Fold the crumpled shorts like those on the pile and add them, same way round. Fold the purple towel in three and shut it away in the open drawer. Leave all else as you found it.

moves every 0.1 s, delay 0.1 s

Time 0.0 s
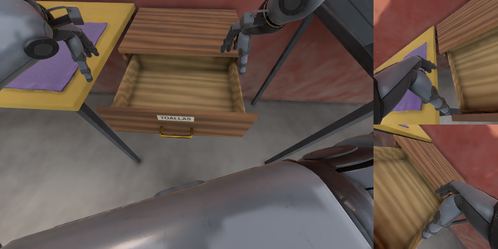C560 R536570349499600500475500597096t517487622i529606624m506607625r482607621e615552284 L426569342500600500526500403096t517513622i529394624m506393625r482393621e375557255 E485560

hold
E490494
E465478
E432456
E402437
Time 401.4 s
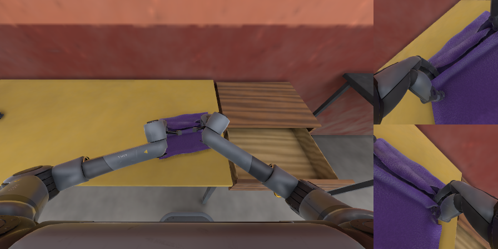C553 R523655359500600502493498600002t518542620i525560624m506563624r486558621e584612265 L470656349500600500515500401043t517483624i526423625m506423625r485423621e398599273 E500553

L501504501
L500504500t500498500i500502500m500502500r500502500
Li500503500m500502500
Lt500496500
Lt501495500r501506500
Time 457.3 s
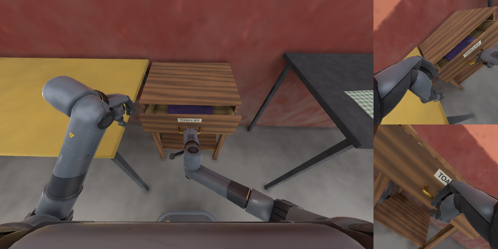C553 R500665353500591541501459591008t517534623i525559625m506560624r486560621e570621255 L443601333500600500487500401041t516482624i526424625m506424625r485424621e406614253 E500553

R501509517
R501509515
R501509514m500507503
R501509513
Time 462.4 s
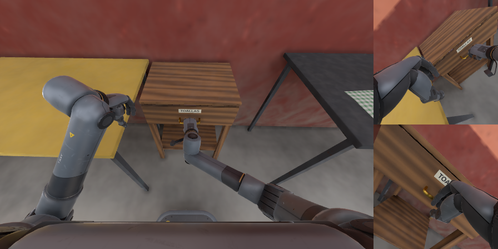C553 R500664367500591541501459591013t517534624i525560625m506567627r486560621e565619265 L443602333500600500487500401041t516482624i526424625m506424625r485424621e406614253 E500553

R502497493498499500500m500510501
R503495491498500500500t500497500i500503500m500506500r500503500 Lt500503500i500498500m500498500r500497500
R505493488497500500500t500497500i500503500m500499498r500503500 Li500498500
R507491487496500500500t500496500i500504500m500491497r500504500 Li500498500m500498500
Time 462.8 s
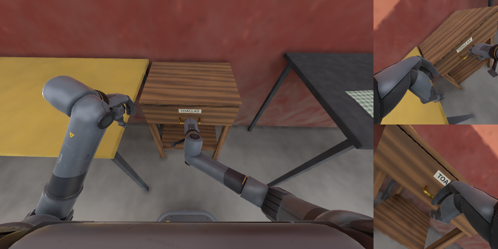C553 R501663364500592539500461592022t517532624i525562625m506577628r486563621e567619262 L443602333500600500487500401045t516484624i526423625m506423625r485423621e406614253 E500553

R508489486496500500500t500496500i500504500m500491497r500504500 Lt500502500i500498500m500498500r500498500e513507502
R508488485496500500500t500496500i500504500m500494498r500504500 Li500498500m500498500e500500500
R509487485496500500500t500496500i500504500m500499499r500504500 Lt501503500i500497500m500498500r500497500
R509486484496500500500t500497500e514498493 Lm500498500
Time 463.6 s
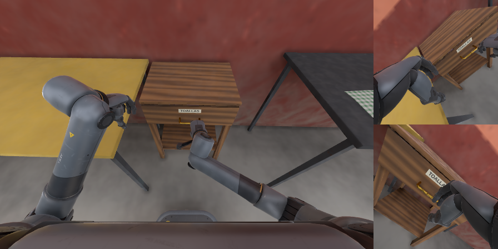C553 R509651351500596528499472596032t516522624i526571625m506571625r485571621e577619255 L443602333500600500487500401055t517489624i527418625m506417625r484417621e406614253 E500553

R510487487497500500500t500494500i501506500m500507500r499506500 Lt500504500i500496500m500496500r500496500
R511487487496501500500t500498500i500502500m500502500r500502500 Lt500502500i500498500m500498500r500498500
R511488487496501500500t500493500i501506500m500507500r499506500 Lt500504500i500496500m500496500r500496500
R511487487497500500500t500498500i500502500m500501500r500501500 Li500498500r500498500
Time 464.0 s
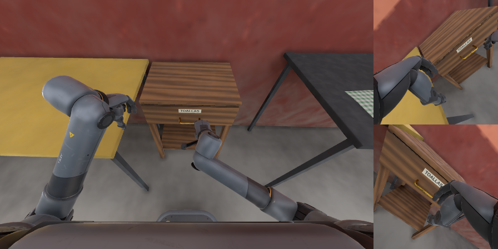C553 R514646344499597524500476597041t516518624i526576625m506576625r485576621e581618251 L443602333500600500487500401061t517492624i527414625m506414625r484414621e406614253 E500553

R512487488497500499500t500493500i501506500m500506500r499506500 Lt500505500i500496500m500495500r500496500
R512487488497501499500t500498500i500502500m500501500r500502500 Lt500503500i500498500m500498500
R513486488497501500500t500493500i501506500m500506500r499507500e511495495 Lt500505500i500495500m500496500r500495500
R513486488497500500500t500498500i500502500m500502500r500502500 Lt500503500i500497500r500497500
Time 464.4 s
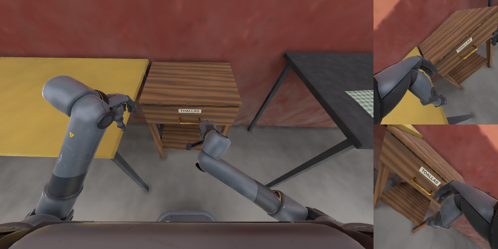C553 R519640339500598520500480598051t516513624i527581625m506581625r484581621e585617248 L443602333500600500487500401070t517496624i527410625m506410625r484410621e406614253 E500553

R513487488497500500500t500494500i501506500m500507500r499506500 Lt500505500i500495500m500495500r500496500
R514487489497500500500t501498500i500502500m500502500r500501500 Lt500503500i500497500m500497500
R514487489497500500500t501493500i501507500m500507500r499506500 Lt500504500i500496500m500496500r500496500
R513488489496501500500t500498500i500502500m500502500r500502500 Lt500503500i500497500m500497500r500496500
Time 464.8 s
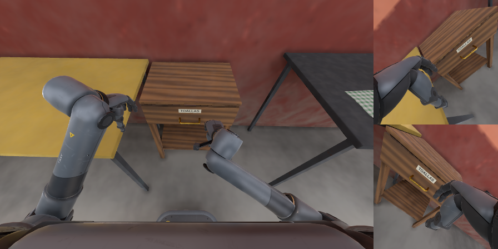C553 R525634334500599516500484599061t517508624i527586625m506586625r484586621e590615245 L443602333500600500487500401080t516502624i528405625m506405625r483405622e406614253 E500553

R513488491t500493500i501506500m500507500r499507500 Lt500503500i500497500m500497500
R512489492498500500500t500497500i500502500m500502500r500503500 Lt500503500i500497500m500497500r500497499
R511490492497500500500t500492500i501507500m500507500r499507500 Lm500497500
R510491493t500497500i500503500m500503500r500503500 Lt501502500i500498500m500497500r500497500
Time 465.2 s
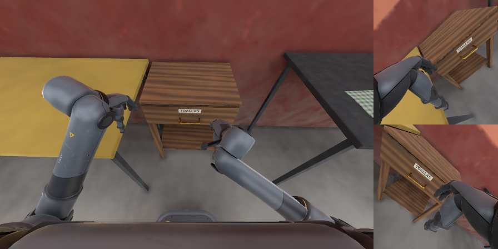C553 R530629329499599512501488599073t517502624i528591625m506592625r483592621e593613242 L443602333500600500487500401089t516506624i528401625m506401625r483401621e406614253 E500553

R508492494498500499500t500493500i501507500m500507500r499507500
R508493495t500497500i500503500m500503500r500503500 Lt500501500i500499500m500498500r500498500
R506494496499500500500t500494499i500505500m500506499r499506500 Lt500501500i500499500
R505495496499501500500i500504500m500504500
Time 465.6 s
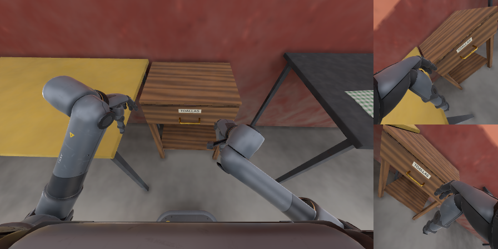C553 R534626327500600509501491600086t517495624i528598625m506598625r483598621e595612240 L443602333500600500487500401093t517508624i529399625m506398625r482398621e406614253 E500553

R503497498i500503500m500503500
Rt500499500
hold
hold
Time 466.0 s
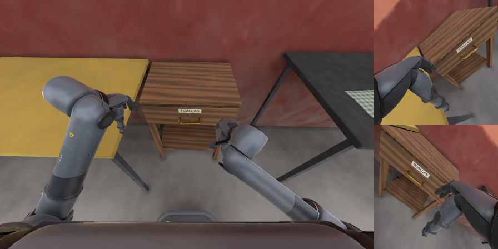C553 R535625326500600509502491600094t516491623i529602625m506602625r483602621e596612240 L443602333500600500487500401093t517508623i529398625m506398625r482398621e406614253 E500553

hold
hold
hold
hold
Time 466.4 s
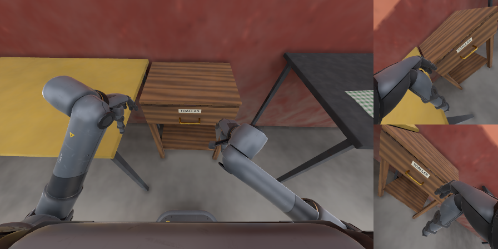C553 R535625326500600509502491600093t516492623i529602625m506602625r483602621e596612240 L443602333500600500487500401094t517508623i529398625m506398625r482398621e406614253 E500553

hold
hold
hold
hold
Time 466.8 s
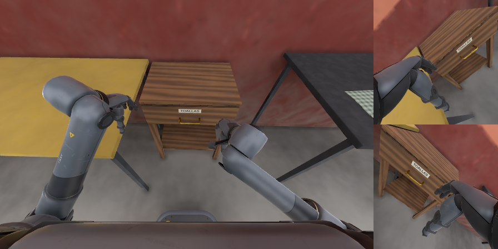C553 R535625326500600509502491600093t516492623i529602625m506602625r483602621e596612240 L443602333500600500487500401094t517508623i529398625m506398625r482398621e406614253 E500553

done
